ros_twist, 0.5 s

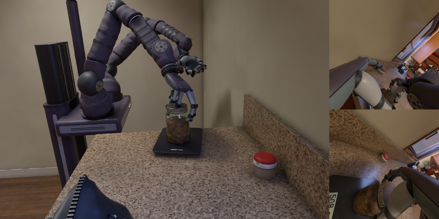R 448 -479 1029, -18 -19 -97, 66 -75 2, 90, tips 15 -12 140, 25 93 141, 7 93 141, -9 37 58, -23 35 52. L 491 -259 1158, -44 -87 -21, -89 45 0, 114, tips 15 25 137, 24 -109 141, 6 -109 141, -9 -32 70, -22 -32 62. Camera 404 -1314 1334, 0 95 -32, 100 -1 -6

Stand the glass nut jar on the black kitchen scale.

right_twist: {linear: {x: -0.005, y: 0.004, z: 0.086}, angular: {x: 0.00, y: 0.00, z: 0.00}}
right_gripper: {position: 0.110}
right_thumb: {thumb_x: 0.000, thumb_y: -0.014, thumb_z: -0.002}
right_index: {index_x: -0.002, index_y: 0.012, index_z: 0.000}
right_middle: {middle_x: 0.001, middle_y: 0.014, middle_z: 0.000}
right_ring: {ring_x: 0.000, ring_y: -0.006, ring_z: 0.019}
right_little: {little_x: 0.003, little_y: -0.005, little_z: 0.015}
left_twist: {linear: {x: 0.000, y: 0.000, z: 0.000}, angular: {x: 0.00, y: 0.00, z: 0.00}}
left_gripper: {position: 0.114}
left_thumb: {thumb_x: 0.000, thumb_y: 0.000, thumb_z: 0.000}
left_index: {index_x: 0.000, index_y: 0.000, index_z: 0.000}
left_middle: {middle_x: 0.000, middle_y: 0.000, middle_z: 0.000}
left_ring: {ring_x: 0.000, ring_y: 0.000, ring_z: 0.000}
left_little: {little_x: 0.000, little_y: 0.000, little_z: 0.000}
